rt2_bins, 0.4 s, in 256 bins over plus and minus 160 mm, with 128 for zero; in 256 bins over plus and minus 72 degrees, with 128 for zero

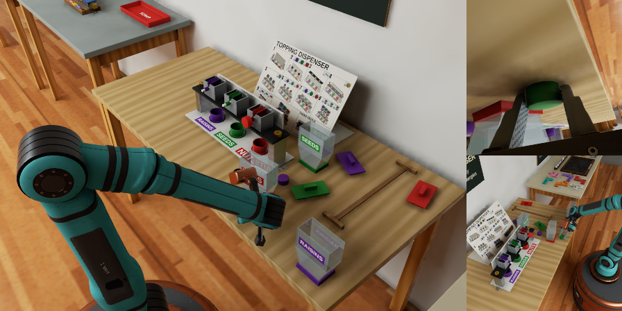R 467 59 17, 18 68 -71, -97 26 1, 38. Base. Camera -52 -683 1000, 41 65 -64, 82 -56 -4

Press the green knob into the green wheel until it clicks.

0 128 132 152 127 125 130 189 128 128 128
